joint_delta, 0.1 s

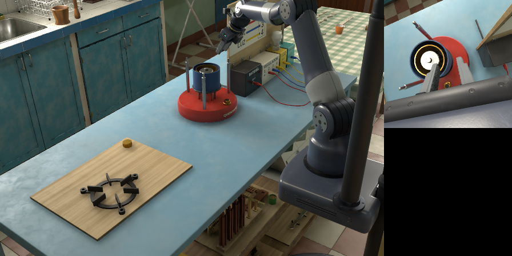R joints 30 45 54 16 52 148, 668 -290 274, 53 -5 -85, -8 -100 0, 36. Torso joints 535. Base. Camera -326 1210 970, 53 -68 -51, -80 -60 -4

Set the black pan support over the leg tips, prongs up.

R453453559505503484500 B500500500
